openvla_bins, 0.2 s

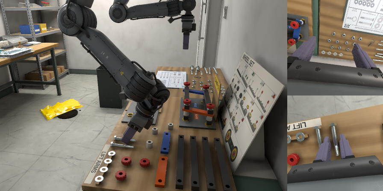R -60 150 817, -49 77 41, 17 -38 91, 26. L 229 -273 1227, 1 92 38, 19 -38 91, 94. Base. Camera 1267, -1 -92 -38

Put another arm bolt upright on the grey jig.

128 128 128 128 128 128 0 128 128 128 128 128 128 255 128 128 128
